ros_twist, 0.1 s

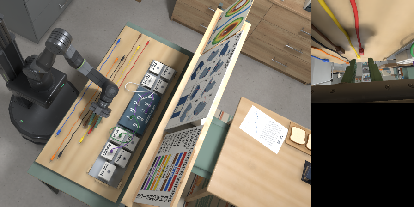R 537 -169 59, -3 -82 -57, 100 -4 0, 26. Base. Camera 859 -644 1667, -4 43 -90, 90 41 16

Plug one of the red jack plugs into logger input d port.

twist: {linear: {x: -0.005, y: -0.056, z: -0.063}, angular: {x: 0.00, y: 0.00, z: 0.00}}
gripper: {position: 0.026}
cmd_vel: {linear: {x: 0.000, y: 0.000}, angular: {z: 0.00}}
